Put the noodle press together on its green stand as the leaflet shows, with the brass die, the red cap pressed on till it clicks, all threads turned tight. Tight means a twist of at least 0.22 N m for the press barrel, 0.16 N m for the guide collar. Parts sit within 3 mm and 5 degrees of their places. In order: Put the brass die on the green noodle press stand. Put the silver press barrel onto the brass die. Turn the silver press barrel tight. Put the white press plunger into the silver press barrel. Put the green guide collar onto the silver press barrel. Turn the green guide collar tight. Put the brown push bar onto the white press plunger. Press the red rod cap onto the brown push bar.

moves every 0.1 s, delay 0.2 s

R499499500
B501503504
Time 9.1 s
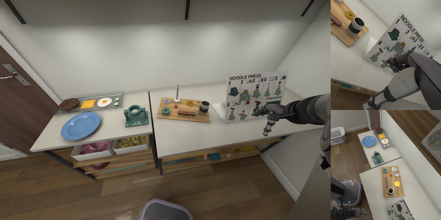C546 R594587315500600500522500597081t513490603i518589604m503590605r489590602e536512252 E513546

B505509514
B509518528
B513528542
B516536554
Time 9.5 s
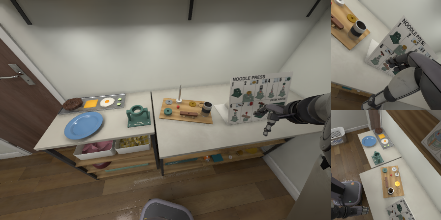C546 R593587315499600501522500597081t513490603i518589604m503590605r489590602e536513252 E513546

B518542563
B520546570
B521548573
B520548573
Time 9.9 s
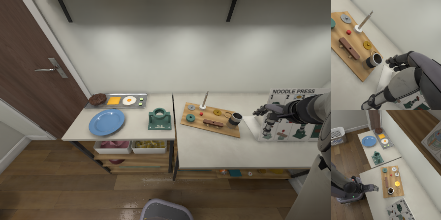C546 R593587315500600500522500597081t513490603i518589604m503590605r489590602e538512250 E513546

B519547571
B518543565
B517537557
B514530546
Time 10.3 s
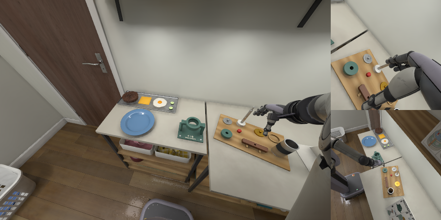C546 R594587314500600500522500597081t513490603i518589604m503590605r489590602e539512249 E513546

B510522534
B506513520
R501499497
hold
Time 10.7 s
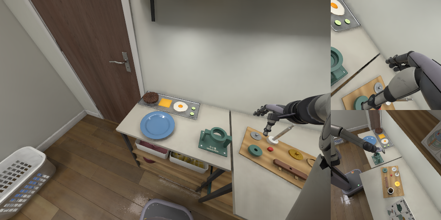C546 R594587314500600500522500597081t513490603i518589604m503590605r489590602e537512251 E513546

hold
hold
hold
hold
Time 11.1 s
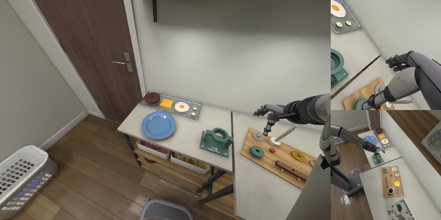C546 R594587315500600500522500597081t513490603i518589604m503590605r489590602e535513253 E513546

hold
hold
E488500
E463501
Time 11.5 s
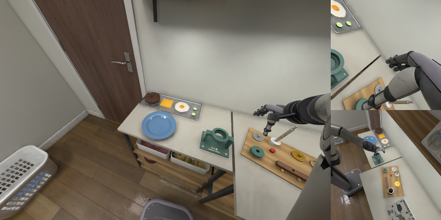C546 R594587315500600500522500597081t513490603i518589604m503590605r489590602e536512252 E513546

E429502
E397502
E373503
E360503
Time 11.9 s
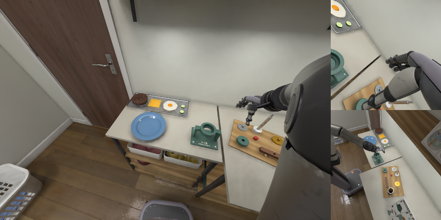C546 R576587330500600500504500600081t513490603i518589604m503590605r489590602e531512258 E503546

E360503
E373502
E397502
E432501
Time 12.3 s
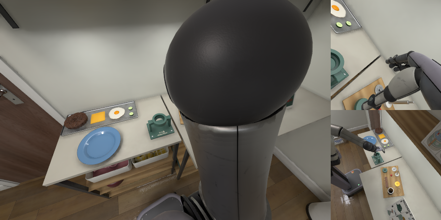C547 R507586355500600500448500585081t513490603i518589604m503590605r489590602e509512270 E469547

hold
hold
hold
hold
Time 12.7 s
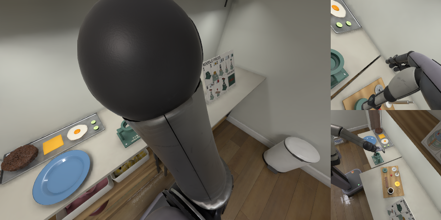C547 R469586351500600500425500566081t513490603i518589604m503590605r489590602e496512270 E452547

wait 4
Ri501500500r500491501
Rm501500500r500464495
Ri502500500m502500500r502446473
Rr502456456
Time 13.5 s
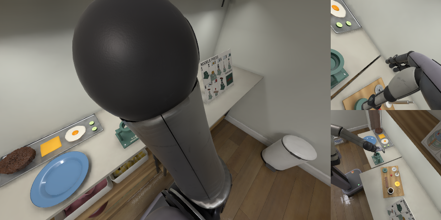C547 R468586351500600500425500566081t513490603i518589604m503590605r489584603e496512270 E451547

Rr502480460
Rr501497478
hold
Rr500500497
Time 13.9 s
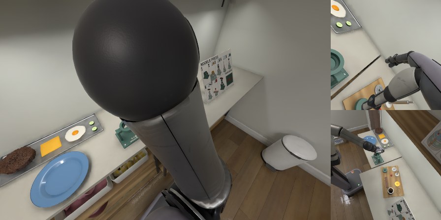C547 R468586351500600500425500566081t513490603i520589604m505590605r491534560e496512270 E451547

R499500499r500500499
R496502501501499500500
R490507504502496500500e503501510
R482512508503494500500e505501518
R474517510505491501500e508502526
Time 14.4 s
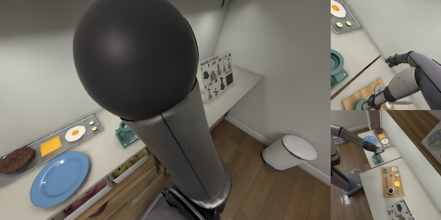C547 R468586351500600500424500565081t513489603i520589604m505590605r492534556e496512271 E451547

R466520513507489502500e510504532
R459522514508488503500e513507539
R453521516510489505500e517510545
R449517518511490507500e520514550
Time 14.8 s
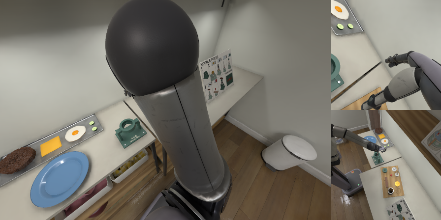C547 R459593355498600506418495557081t513489603i520589604m505590605r492534556e498513278 E451547

R447511521513493509500e524519554
R450503525514497510500e529525556
R457494530513502511500
R469485538512507511500e538537554
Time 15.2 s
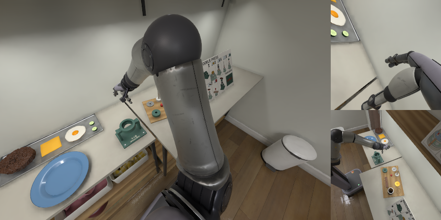C547 R442599362490598518413483546081t513489603i520589604m505590605r492534556e503517294 E451547

R486478547510513510500e542542552
R508475556507519508500e547547548
R531474564504523506500e548549541
R554479567499526504500e548550533
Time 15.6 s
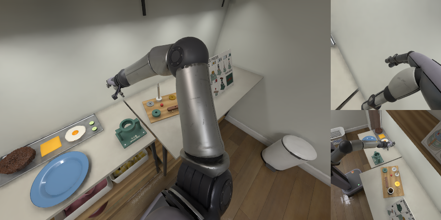C547 R431594375481593532420467550081t513489603i520589604m505590605r492534556e513528311 E451547

R574486565495528501500e547549525
R591495560490528499500e547547517
R602504551487527497500e545544510
R607511539484524497500e544542504
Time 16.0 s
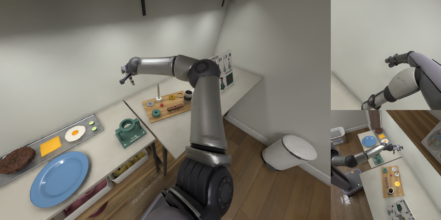C547 R446588395486592536437464569081t513489603i520589604m505590605r492534556e529544323 E451547

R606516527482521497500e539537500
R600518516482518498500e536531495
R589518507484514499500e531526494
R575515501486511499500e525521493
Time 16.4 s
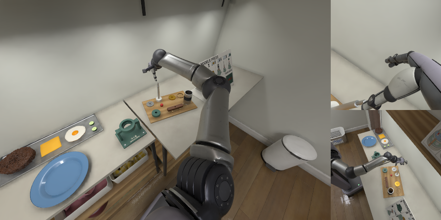C547 R485592410498598519461482590081t513489603i520589604m505590605r492534556e544559326 E451547

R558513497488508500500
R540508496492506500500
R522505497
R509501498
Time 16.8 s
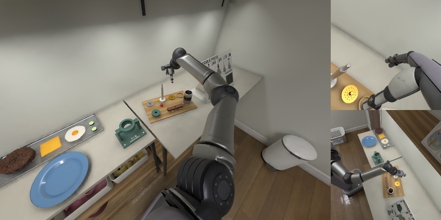C547 R509598411500600503473497596081t513489603i520589604m505590605r492534556e553566324 E451547

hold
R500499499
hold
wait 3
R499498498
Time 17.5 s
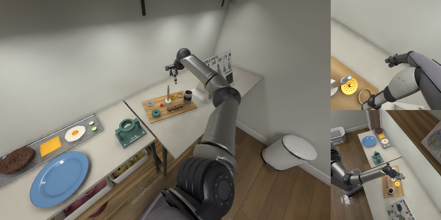C547 R514599411500600500475500597081t513489603i520589604m505590605r492534556e555568323 E451547

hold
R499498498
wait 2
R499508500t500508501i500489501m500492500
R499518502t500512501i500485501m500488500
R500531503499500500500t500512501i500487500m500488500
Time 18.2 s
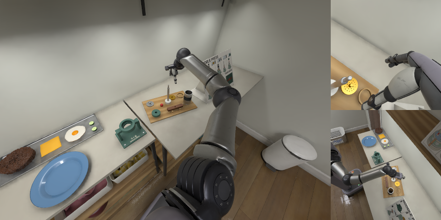C547 R513598410500600501475499597081t513490603i520589604m505589605r492534556e555568323 E451547

R500541505t500512500i500489500m500488500
R500549506t500512500i500488500m500488500
R499553507t500513500i500488500m500488500
R500550506t500512500i500488500m500488500
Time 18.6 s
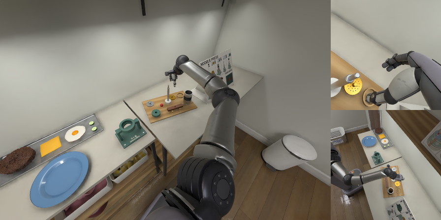C547 R513607412500600500475500597059t513503605i520573605m505576605r492534556e555569323 E451547

R500544505t500511500i500495500m500488500
R500534504t500509500i500495500m500495500
R500524502t500503500i500497500m500495500
R500513501t500499500i500499500m500499500
